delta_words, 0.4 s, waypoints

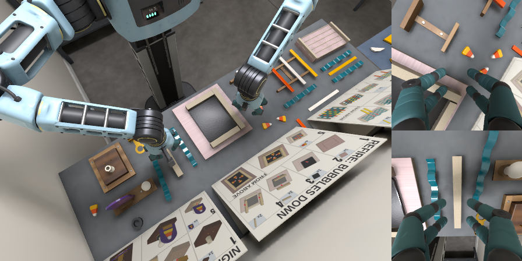R -115 646 150, 0 100 0, -84 0 -54, 35, tips 19 -26 131, 19 25 131, -19 26 131, -19 -26 131. L 194 652 311, 24 96 12, 88 -17 -45, 35, tips 18 25 131, 19 -26 131, -19 -26 131, -19 26 131. Base. Camera 739, -1 95 31, 100 1 0

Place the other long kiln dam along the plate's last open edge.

R right 0 open 1t500501500i500501500m500500500r500499500 L right 18 near 1 tipnear 8 ccw 34 tipright 9 close 1i500500500m500500500r500501500 B500500500
